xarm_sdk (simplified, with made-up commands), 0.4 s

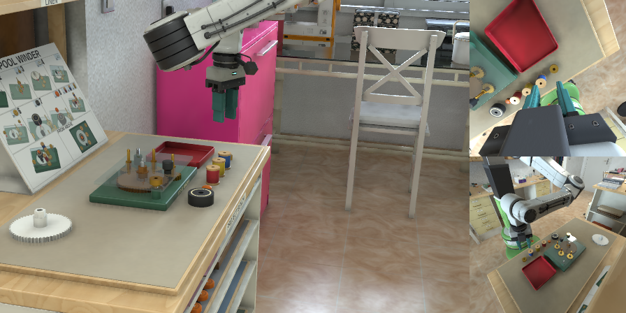R 621 -236 137, 0 0 -100, -44 -90 0, 35. Base. Camera 282 1294 554, 19 -93 -32, -98 -21 3
arm.set_servo_cartesian([621.5, -235.5, 136.9, 179.9, -0.2, -26.2])
arm.set_gripper_position(318)
base.move(0.0, 0.0, 0.0)

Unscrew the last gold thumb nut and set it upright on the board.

arm.set_servo_cartesian([641.2, -154.1, 139.0, 179.9, 0.0, -73.3])
